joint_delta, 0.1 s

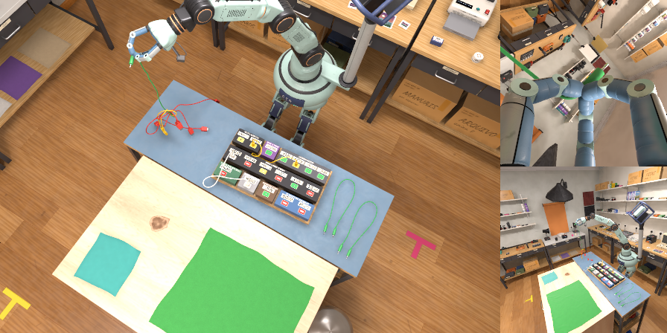R joints 32 18 40 5 44 -15, 616 -341 652, 82 -46 -34, 41 6 91, 0, tips 0 -8 134, 5 3 131, -7 7 135. Torso joints 255. Base. Camera 1095 351 1626, -34 -18 -92, -52 85 2

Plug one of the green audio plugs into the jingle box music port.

R495488580501496499526t500524478i477486473m527481464 B500500500
